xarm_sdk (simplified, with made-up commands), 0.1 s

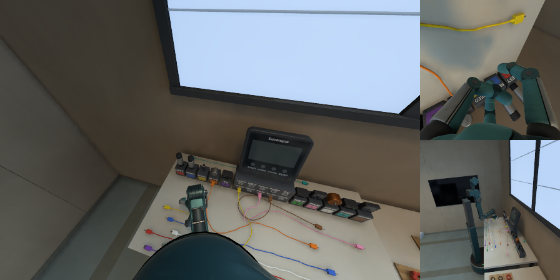R 433 54 82, 54 32 -78, 66 42 63, 37, tips 0 30 107, 22 13 152, -22 13 153. Base. Head -8 45. Camera 110 -12 848, 70 -10 -71, -14 -99 0
arm.set_servo_cartesian([432.9, 53.7, 81.7, 141.2, 0.8, 121.7])
arm.set_gripper_position(215)
arm.move_thumb(0.0, 29.5, 106.5)
arm.move_index(22.2, 12.8, 151.9)
arm.move_middle(-22.3, 12.9, 152.7)
base.move(0.0, 0.0, 0.0)
head.move(-8.3, 45.2)

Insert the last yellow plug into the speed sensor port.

arm.set_servo_cartesian([433.2, 80.5, 80.6, 141.2, 0.8, 130.8])
arm.set_gripper_position(213)
arm.move_thumb(0.0, 29.4, 106.0)
arm.move_index(22.3, 12.8, 151.7)
arm.move_middle(-22.3, 12.6, 152.7)
